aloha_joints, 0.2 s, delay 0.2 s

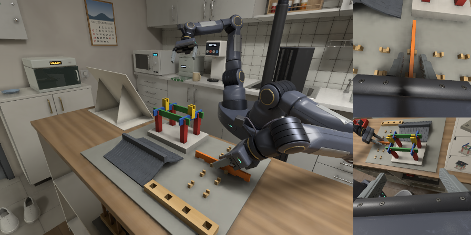R joints -33 -4 -24 105 25 59 123, 410 -108 1202, 29 70 -66, 83 -53 -19, 110. L joints 103 84 107 105 115 -76 -52, 386 407 919, 45 -56 -70, -77 -63 0, 32. Torso joints 526. Base. Camera 610 846 1269, -16 -91 -38, -99 17 1
[1.801, 1.473, 1.860, 1.824, 2.009, -1.326, -0.911, 0.29, -0.570, -0.065, -0.426, 1.826, 0.433, 1.032, 2.145, 1.00, 0.526, 0.000, 0.000, 0.000]

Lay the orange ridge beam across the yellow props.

[1.802, 1.479, 1.863, 1.819, 2.015, -1.332, -0.926, 0.00, -0.570, -0.065, -0.426, 1.826, 0.433, 1.032, 2.145, 1.00, 0.526, 0.000, 0.000, 0.000]
